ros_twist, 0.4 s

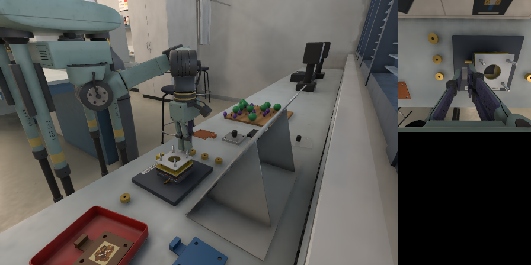R 607 59 89, 0 0 -100, -1 -100 0, 11. Base. Camera 953 -372 386, -52 75 -42, 82 57 -1

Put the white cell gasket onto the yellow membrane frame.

twist: {linear: {x: 0.000, y: 0.000, z: -0.023}, angular: {x: 0.00, y: 0.00, z: 0.00}}
gripper: {position: 0.000}
cmd_vel: {linear: {x: 0.000, y: 0.000}, angular: {z: 0.000}}
